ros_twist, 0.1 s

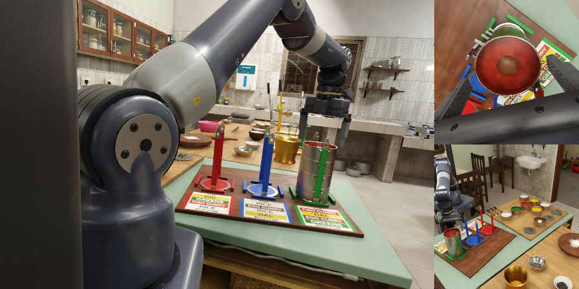R 521 -404 197, 1 0 -100, -70 -72 -1, 110. Base. Camera -231 -127 316, 98 3 -22, 5 -99 9

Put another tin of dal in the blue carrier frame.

twist: {linear: {x: 0.045, y: 0.131, z: 0.109}, angular: {x: -0.04, y: 0.02, z: -0.04}}
gripper: {position: 0.110}
cmd_vel: {linear: {x: 0.000, y: 0.000}, angular: {z: 0.00}}
